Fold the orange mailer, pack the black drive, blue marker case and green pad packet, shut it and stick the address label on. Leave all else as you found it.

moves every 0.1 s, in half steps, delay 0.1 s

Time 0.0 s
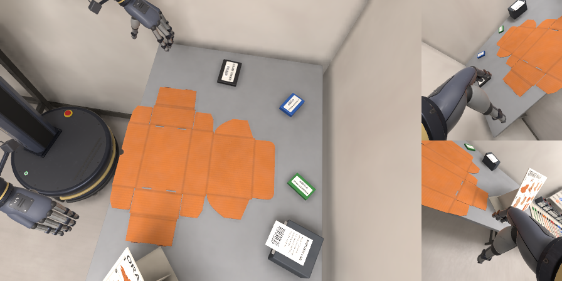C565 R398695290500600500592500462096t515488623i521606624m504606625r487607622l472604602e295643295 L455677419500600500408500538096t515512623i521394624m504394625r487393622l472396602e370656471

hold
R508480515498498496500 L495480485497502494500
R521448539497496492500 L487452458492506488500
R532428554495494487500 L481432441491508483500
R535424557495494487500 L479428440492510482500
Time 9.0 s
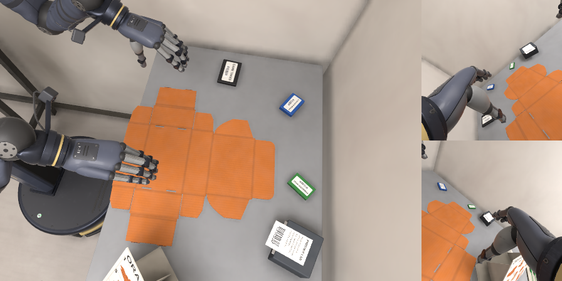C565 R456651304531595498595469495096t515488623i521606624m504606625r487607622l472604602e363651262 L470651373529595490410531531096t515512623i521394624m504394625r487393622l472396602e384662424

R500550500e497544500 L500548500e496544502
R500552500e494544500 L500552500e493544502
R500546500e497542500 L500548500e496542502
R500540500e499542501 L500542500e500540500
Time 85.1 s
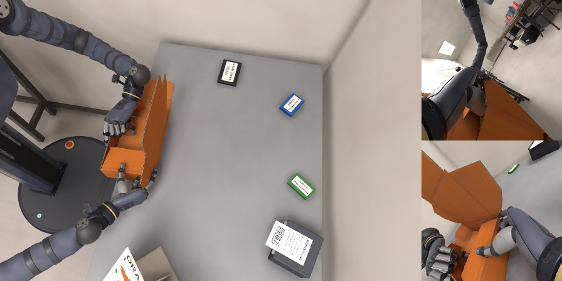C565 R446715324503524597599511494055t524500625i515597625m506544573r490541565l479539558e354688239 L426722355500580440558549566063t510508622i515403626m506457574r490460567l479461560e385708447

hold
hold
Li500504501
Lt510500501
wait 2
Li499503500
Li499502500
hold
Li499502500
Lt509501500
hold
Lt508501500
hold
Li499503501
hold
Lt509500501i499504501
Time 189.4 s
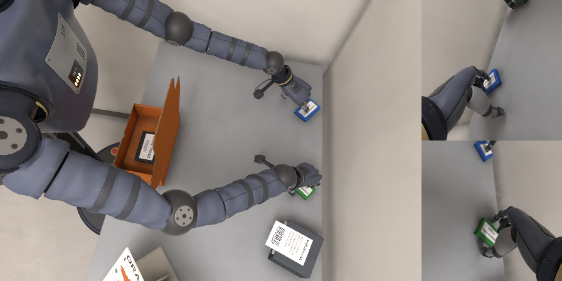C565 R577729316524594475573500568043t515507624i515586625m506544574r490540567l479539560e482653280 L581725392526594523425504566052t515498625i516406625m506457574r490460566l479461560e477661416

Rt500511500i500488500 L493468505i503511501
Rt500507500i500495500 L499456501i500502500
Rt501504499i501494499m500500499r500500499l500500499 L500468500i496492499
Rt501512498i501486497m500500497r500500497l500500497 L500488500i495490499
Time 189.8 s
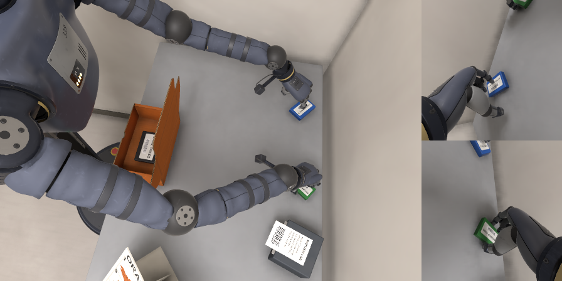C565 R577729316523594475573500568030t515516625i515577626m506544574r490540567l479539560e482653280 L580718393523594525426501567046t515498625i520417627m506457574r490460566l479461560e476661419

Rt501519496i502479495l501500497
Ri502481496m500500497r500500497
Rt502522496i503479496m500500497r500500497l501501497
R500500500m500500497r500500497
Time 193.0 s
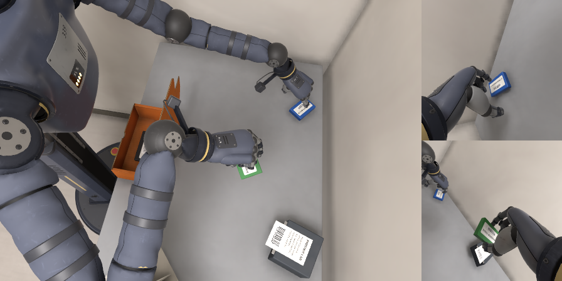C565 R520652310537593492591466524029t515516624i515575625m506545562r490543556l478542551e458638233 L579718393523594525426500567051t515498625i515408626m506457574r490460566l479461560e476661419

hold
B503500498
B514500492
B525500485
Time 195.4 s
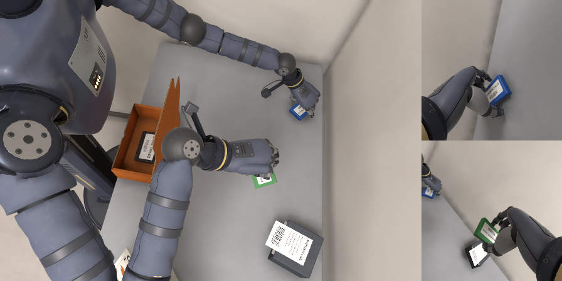C565 R529652305536593490592466520029t515516624i515575625m506545562r490543556l478542551e463638231 L588729389528593523436500577051t515498625i515408626m506457574r490460566l479461560e487664418

hold
hold
Lt500497500i500503500
Lt500489500i500510500
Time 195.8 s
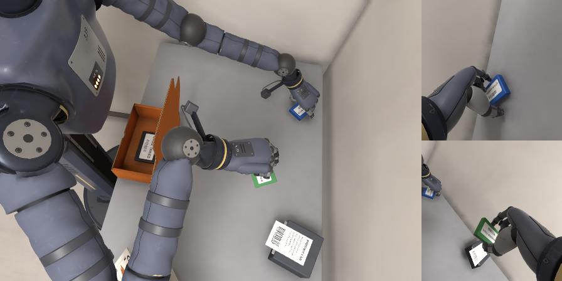C565 R529652305536593490592466520029t515516624i515575625m506545562r490543556l478542551e463638231 L588729389528593523436500577048t515497625i515410626m506457574r490460566l479461560e487664418

Lt500489500i500510500
Rt500522496 Lt500490500i500510500
Lt500501500i500501500
Lt500495499i500506499m500500499r500500499l500500499
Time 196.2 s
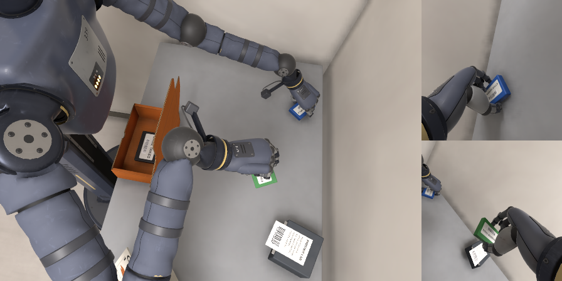C565 R529652305536593490592466520029t514516624i515575625m506545562r490543556l478542551e463638231 L588729389528593523436500577035t515488625i515419626m506457574r490460566l479461560e487664418

Lt500487498i501514498m500500497r500500497l500500497
Lt501479497i502521497l501500497
Lm500500497r500500497
Lt501477496i502523496m500500497r500500497l501499498
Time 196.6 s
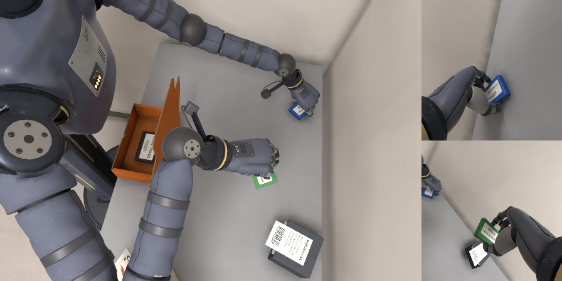C565 R529652305536593490592466520029t513516624i515575625m506545562r490543556l478542551e463638231 L588729389528593523436500577033t515487624i515421625m506456571r490460563l479461557e487664418

Lt502477496m500500497l500500498
Lm500500497r500500497l500500498
Lm500500497r500500497l500500498
L500496500
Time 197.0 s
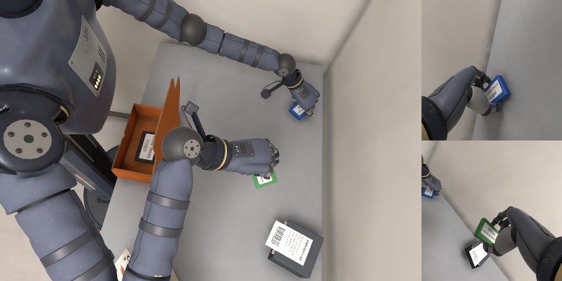C565 R529652305536593490592466520029t513516624i515575625m506545562r490543556l478542551e463638231 L588729389528593523436500577032t515487624i515421625m506456567r491460560l479460554e487664418

Rt503522496 L500480500t501477496m500500497r500499497l500499498
L500462500
L500454500
L499456501m500499498r499499499l500499499
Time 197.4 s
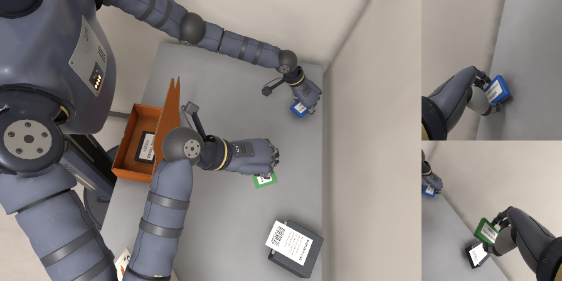C565 R529652305536593490592466520029t514516624i515575625m506545562r490543556l478542551e463638231 L588722389528593523436500577032t515487624i515421625m506456565r491459557l479459552e486664420

L499472501
hold
Lr500498499
hold
L497494500
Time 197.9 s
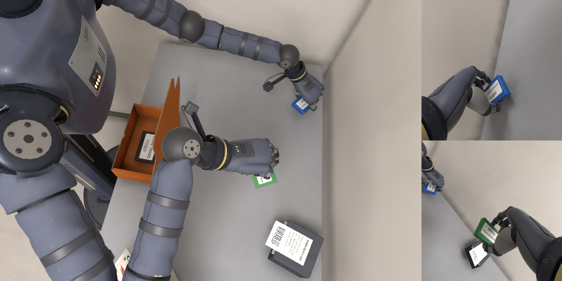C565 R529652305536593490592466520029t514516624i515575625m506545562r490543556l478542551e463638231 L588719389528593523436500577033t515487624i515421625m506455563r490457556l478458551e486664421

L475466509496492499500
L450438522491482495500
L436424528490478493500
L433418528491476495500
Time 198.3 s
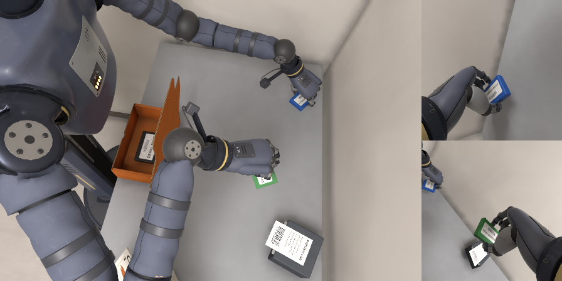C565 R529652305536593490592466520029t514516624i515575625m506545562r490543556l478542551e463638231 L581710392529593522430505571033t515487624i515422625m506455563r490457556l478458551e477671430

L433418528491476495500
L435420527491476495500
L435420527490476496500
L435418527488476495500
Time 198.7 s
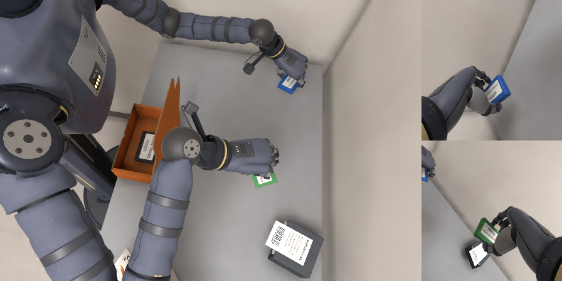C565 R529652305536593490592466520029t514516624i515575625m506545562r490543556l478542551e463638231 L567692397530593520419513557033t515487624i515422625m506455563r490457556l478458551e466675437

L435418527491476495500
L435418527491476495500
L435420527491476495500
L435420527491476495500e487506499
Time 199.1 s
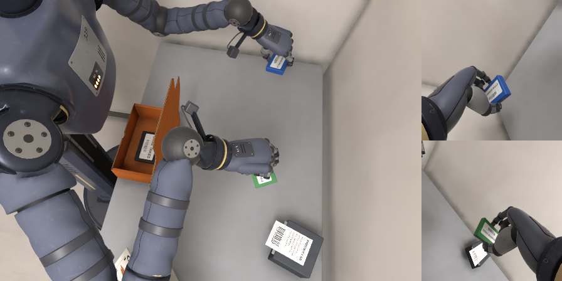C565 R529652305536593490592466520029t514516624i515575625m506545562r490543556l478542551e463638231 L552674403531593518411521541033t515487624i515422625m506455563r490457556l478458551e459677441

L435418527490476496500
L437424526490476496500
L460450517494484497500
hold
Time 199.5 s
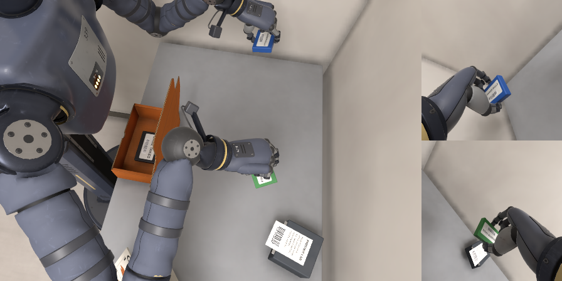C565 R529652305536593490592466520029t514516624i515575625m506545562r490543556l478542551e463638231 L539658408532593517407528524033t515487624i515422625m506455563r490457556l478458551e459678440

L499498501
hold
hold
B495500499
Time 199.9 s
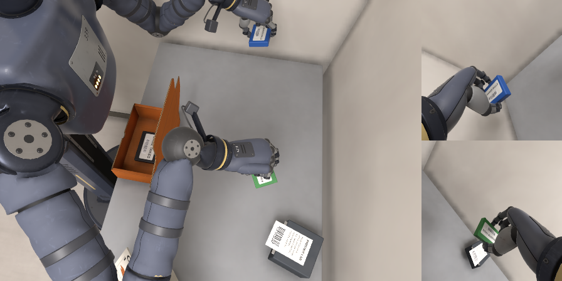C565 R529652305536593490592466520029t514516624i515575625m506545562r490543556l478542551e463638231 L538657408532593517407528523033t515487624i515422625m506455563r490457556l478458551e459677440

B485500496
B474500493
B463500491
B453500489
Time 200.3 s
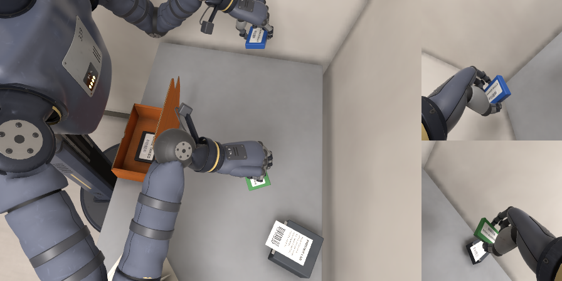C565 R521652303536593490592466518029t514516624i515575625m506545562r490543556l478542551e450638230 L532658406532593517407527525033t515487624i515422625m506455563r490457556l478458551e451677439

B446501486
B440501483
B436501482
B434501482
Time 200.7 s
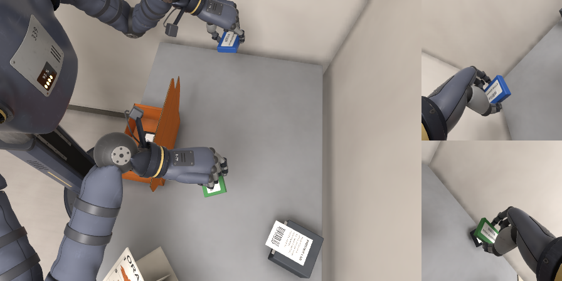C565 R489652299535593488593466513029t514516624i515575625m506545562r490543556l478542551e418638229 L506657401533593515408527530033t515487624i515422625m506455563r490457556l478458551e430677438

B435501481
B438501482
B442501483
B448501485
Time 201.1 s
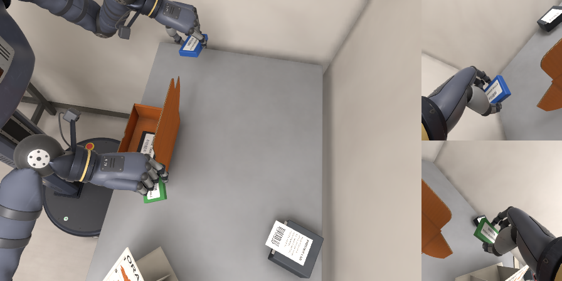C565 R461652296535593486594466509029t514516624i515575625m506545562r490543556l478542551e384638231 L483657397534593513410528534033t515487624i515422625m506455563r490457556l478458551e407677439

B457500488
B467500491
B478500493
B489500496
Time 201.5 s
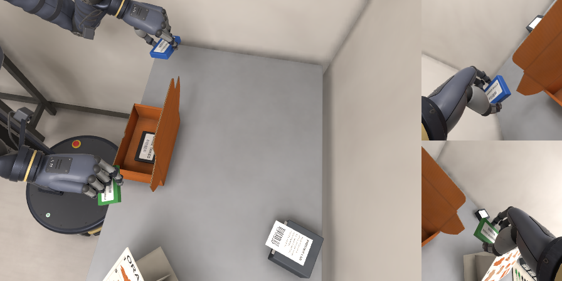C565 R442652295535592485594466506029t514516624i515575625m506545562r490543556l478542551e365638232 L467657396534593512411528537033t515487624i515422625m506455563r490457556l478458551e394677439

hold
hold
hold
hold
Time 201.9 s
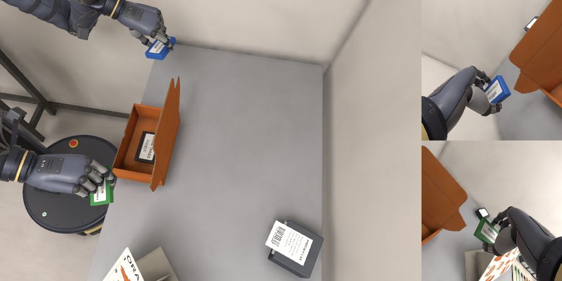C565 R441652295534593485594466505029t514516624i515575625m506545562r490543556l478542551e364638232 L467657396534593512411527537033t515487624i515422625m506455563r490457556l478458551e394677439

hold
hold
hold
L490530469504496504500
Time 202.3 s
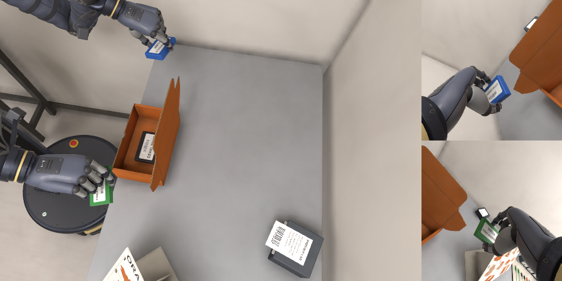C565 R441652295534593485594466505029t514516624i515575625m506545562r490543556l478542551e364638232 L466657396534593512411528537033t515487624i515422625m506455563r490457556l478458551e394677439

L479562440507492510500
L473572426509490511500
L473572426510490510500
L475572427509490508500
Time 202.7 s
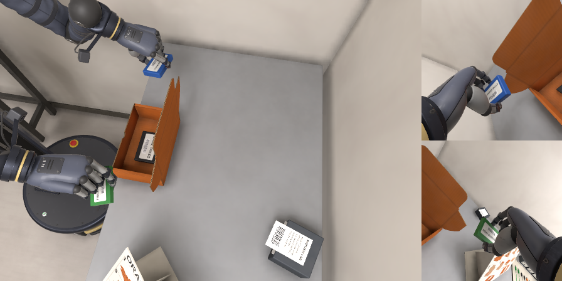C565 R441652295534593485594466505029t514516624i515575625m506545562r490543556l478542551e364638232 L462669384527594519408520533033t515486624i515422625m506455563r490457556l478458551e391682429

L475572430507490510500
L475572430509492511500e502504466
L473572429509492511500e507500466
L475572430507490510500e495504452
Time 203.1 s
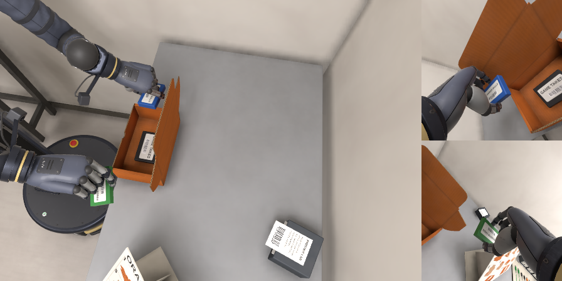C565 R441652295534593485594466505029t514516624i515575625m506545562r490543556l478542551e364638232 L457685368518594527405511528033t515486624i515422625m506455563r490457556l478458551e390683420

L475570427507490510500
L475570430509490511500
L476566434507492510500
L486542460504496504500
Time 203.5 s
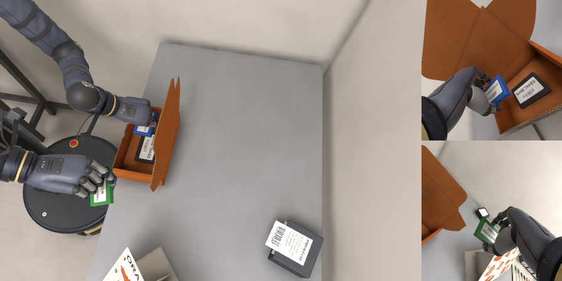C565 R441652295534593485594466505029t514516624i515575625m506545562r490543556l478542551e364638232 L451701353508594534402501520033t515486624i515422625m506455563r490457556l478458551e387684407

hold
L500500500499500501500
hold
L500500500
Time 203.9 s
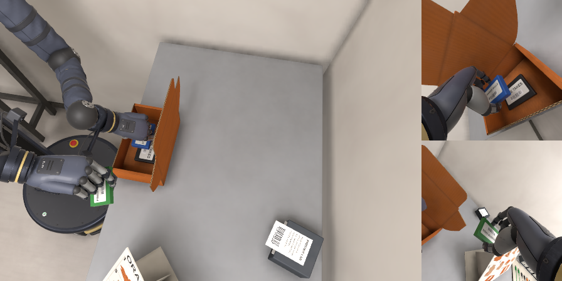C565 R441652295534593485594466505029t514516624i515575625m506545562r490543556l478542551e364638232 L450705350506593535402499519033t515486624i515422625m506455563r490457556l478458551e387684405

L504516501t500477496
L507532501
Rt503522496 L506546503
L501554501
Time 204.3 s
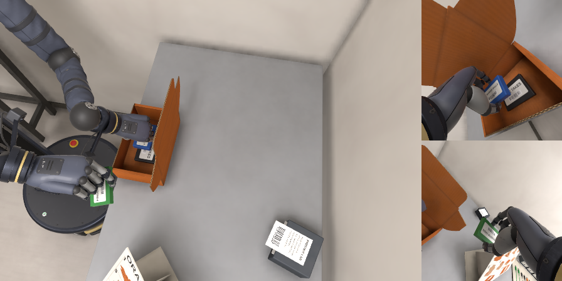C565 R441652295534593485594466505029t514516624i515575625m506545562r490543556l478542551e364638232 L451709350506593535402499519033t514486624i515421625m506455563r490457556l478458551e385685406

L499556501
L500550500
L500540500
L500532500
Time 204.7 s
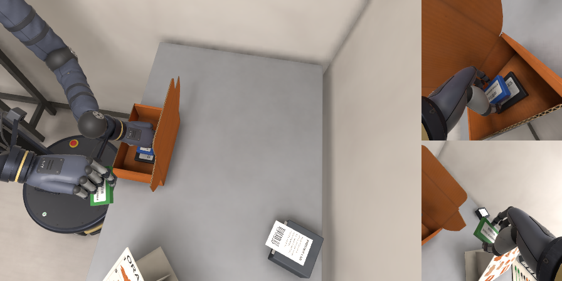C565 R441652295534593485594466505029t515516624i515575625m506545562r490543556l478542551e364638232 L451721350506593535402499519033t514486624i515421625m506455563r490457556l478458551e383686407

L500518500
hold
hold
Lt502483498i502517497
Lt501494500i501506500
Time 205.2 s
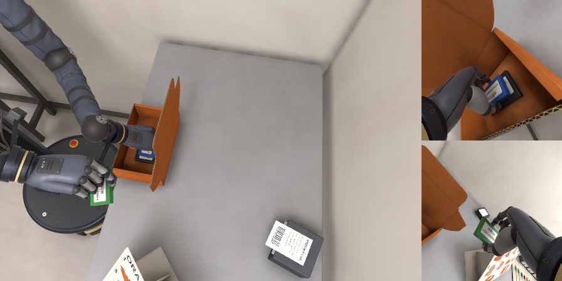C565 R441652295534593485594466505029t515516624i515575625m506545562r490543556l478542551e364638232 L451724350506593535402499519034t514488624i515421626m506455563r490457556l478458551e383686407

Lt500501500i500499500
Lt500502500i500498500
Lt500503500i500497500
Lt500504500i500496500
Lt500507500i500493500m500501505r500502504l500501501
Lt501505500m500502507r500501503l501502505
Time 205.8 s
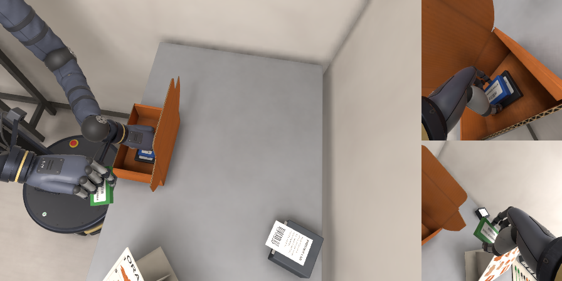C565 R441652295534593485594466505029t515516624i515575625m506545562r490543556l478542551e364638232 L451724350506593535402500519040t514491624i515416626m506455563r490457556l478458551e383686407

Lm500502507r500502507l500501504
Lt501500500m500500506r500500504l500501503
Lm500499504r500500504l500500502
Rt501522496 Lm500499503r500500502
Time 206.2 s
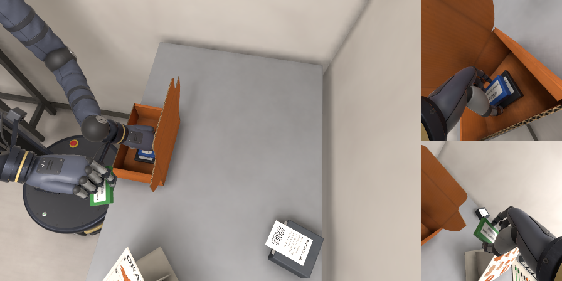C565 R441652295534593485594466505029t515516624i515575625m506545562r490543556l478542551e364638232 L451724350506593535402500519045t515495624i515412626m506457572r490459563l478460556e383686407

Lr500500502l500500502
hold
L499498501r500501501l500500502e506500505
L499490501r500501501l501500501
L500480500r500501501
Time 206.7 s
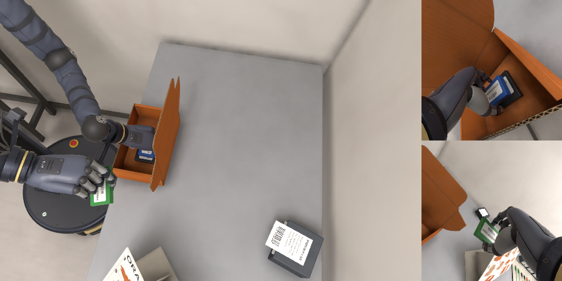C565 R441652295534593485594466505029t515516624i515575625m506545562r490543556l478542551e364638232 L451724350507593535402500519045t515495624i515412626m506457574r490459565l478460559e383686408

L500468500l501501501
L500462500
L500474500
L500490500
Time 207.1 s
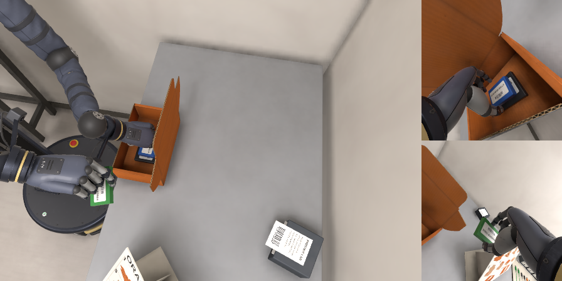C565 R441652295534593485594466505029t515516624i515575625m506545562r490543556l478542551e364638232 L451717350507593535402500519045t515495624i515412626m506457574r490460566l479461560e384686407

hold
hold
L500470500t500501500i500499500
L500440503
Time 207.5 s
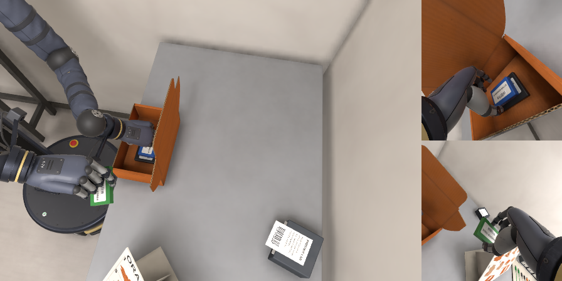C565 R441652295534593485594466505029t515516624i515575625m506545562r490543556l478542551e364638232 L451716350506593535402499519045t515495624i515412626m506457574r490460566l479461560e385685407

L500438511496502499500
L501452523493502499500
L501458550491504498500
R502504507t500522496 L503458576489504498500e494504574
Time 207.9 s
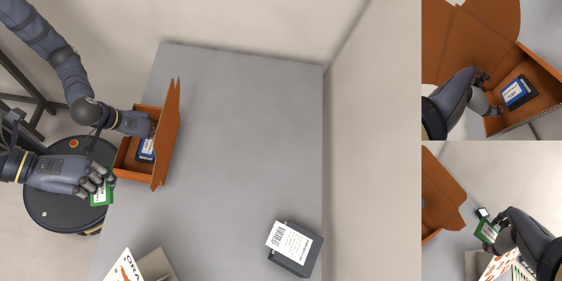C565 R441652295534593485594466505029t515516624i515575625m506545562r490543556l478542551e364638232 L451702355509595531402502521047t515495624i515411626m506457574r490460566l479461560e385685411

R505528532497504506500 L505460595489504498500e492500588
R511554562495508512500 L508462603489502498500e486496588
R517566576493510513500 L514466606490500499500e488492584
R517568576493512513500 L521466604493498499500e492486580
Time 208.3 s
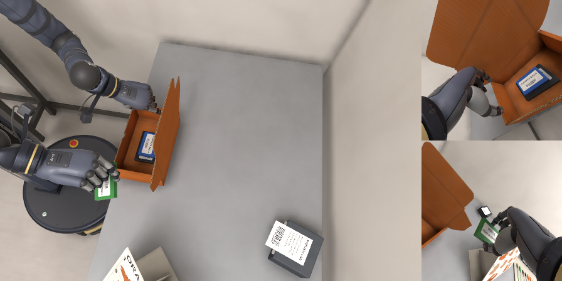C565 R443662305527594481596472501029t513516624i515575625m506545562r490543556l478542551e376647243 L453694377511597522403506523047t515496624i515411626m506457574r490460566l479461560e383685430

R516568574495512514500 L528462599494498500500
R514568573495510514500 L535460592497498500500
R514568573493510513500 L541460576
R514568573493510513500 L550462557501498501500
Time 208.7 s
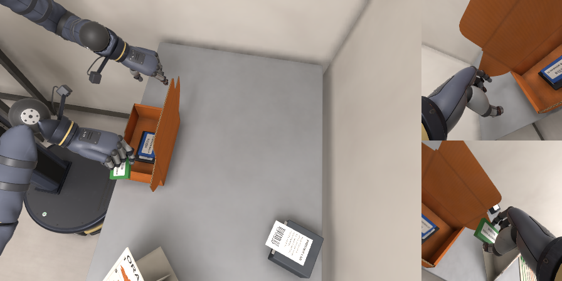C565 R445675319517595475598481495029t513516624i515575625m506545562r490543556l478542551e388656261 L459687395511597519403507521047t515496624i515411626m506457574r490460566l479461560e384680443

R514570573495510514500e534526584 L557468536499502501500
R516570572496510513500e530522582 L557474515496508502500
R516568572495510512500e525520585 L556482495492516500500
R514568573493510513500 L550490484487520499500
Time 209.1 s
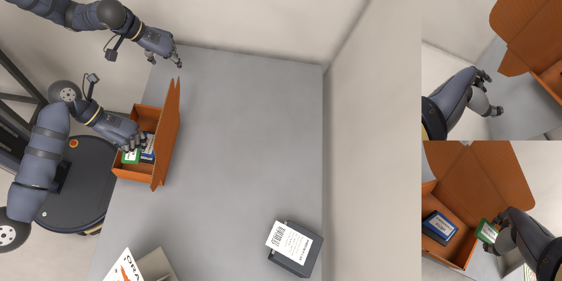C565 R448690335505595470599491488029t513516624i515575625m506545562r490543556l478542551e394662280 L471680401510598517403506525047t515496624i515411626m506457574r490460566l479461560e393676444

R514566573496510513500 L531496487489514498500
R513562569496508513500t503522496
R507538542497506506500
R501512514
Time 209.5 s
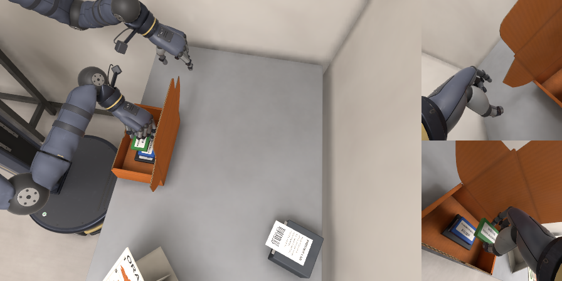C565 R450704350493594466598500481029t514516624i515575625m506545562r490543556l478542551e396664298 L476680399512599510406508533047t515496624i515411626m506457574r490460566l479461560e394675444

R499500499
hold
hold
hold
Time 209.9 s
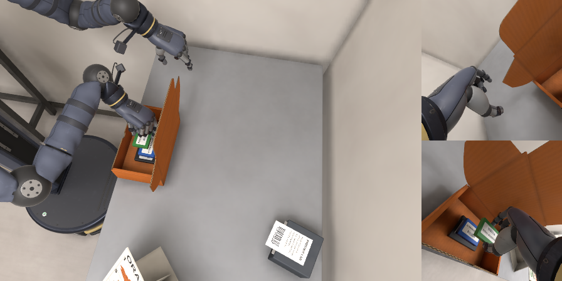C565 R450705350494594466598500480029t514516624i515575625m506545562r490543556l478542551e396664298 L476680398513599510406509533047t515496624i515411626m506457574r490460566l479461560e394675444

hold
L499500501
hold
hold
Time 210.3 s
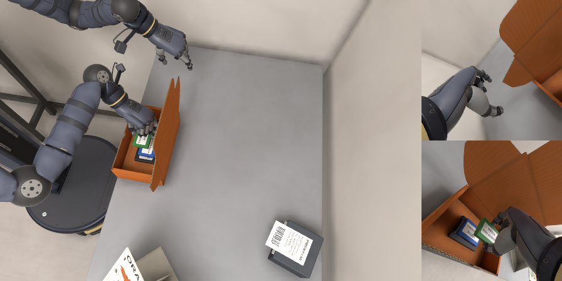C565 R450705351494594466598500480029t514516624i515575625m506545562r490543556l478542551e396664298 L476680399513599510406509533047t515496624i515411626m506457574r490460566l479461560e394675445

hold
R501516499
R504534496500498500500
R503550497
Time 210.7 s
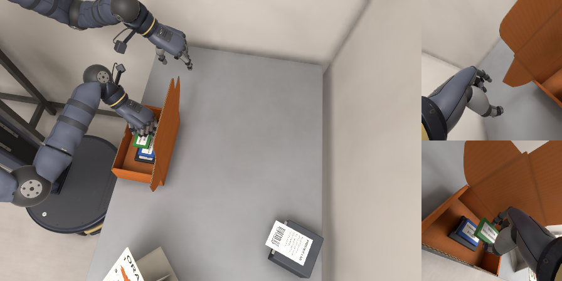C565 R451707350494594466598500481029t514516624i515575625m506545562r490543556l478542551e395665297 L476680399513599510406509533047t515496624i515411626m506457574r490460566l479461560e394675445

R500556500
R499550501e492508503
R500538500
R501522499
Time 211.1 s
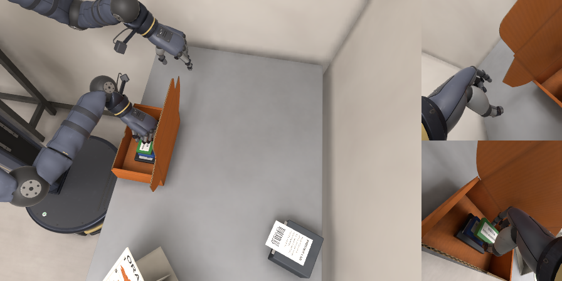C565 R451718350494594466598500481029t514516624i515575625m506545562r490543556l478542551e393667298 L476680399513599510406509533047t515496624i515411626m506457574r490460566l479461560e394675445

hold
hold
hold
Rt501511498i502489498
Rt500501500i500499500
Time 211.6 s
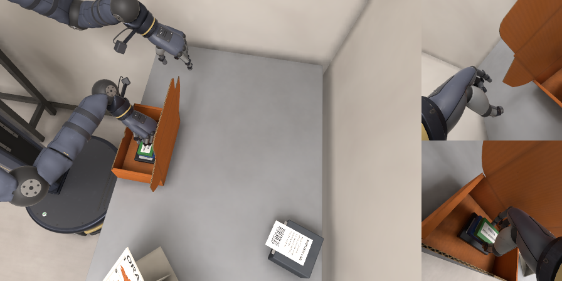C565 R451720350494594466598500481029t514516624i515575625m506545562r490543556l478542551e393668299 L476680399513599510406509533047t515496624i515411626m506457574r490460566l479461560e394675445

Rt500498500i500501500
Rt500498500i499503500 L500500500
Rt500497500i500503500
Rt500493500i500508500m500499503r500499502l500499501
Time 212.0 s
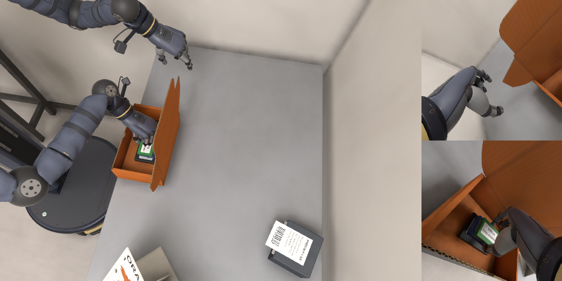C565 R451720350494594466598500481033t514513624i515578625m506545562r490543556l478542551e393668299 L476680399513599510406509533047t515496624i515411626m506457574r490460566l479461560e394675445

Rt500495500m500499506r501497503l500500503
Rt501497500r500499505l500499503
Rm500500506r500499503l501498506
Rm500500506r500501505
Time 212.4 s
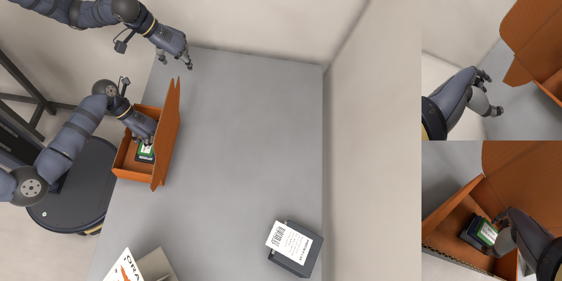C565 R451720350494594466598500481041t515508624i515585625m506544568r490541560l478541554e393668299 L476680399513599510406509533047t515496624i515411626m506457574r490460566l479461560e394675445

Rm500500505r500499505l500500503
Rl500500502
Rr500500502
Rm500500501r500500501
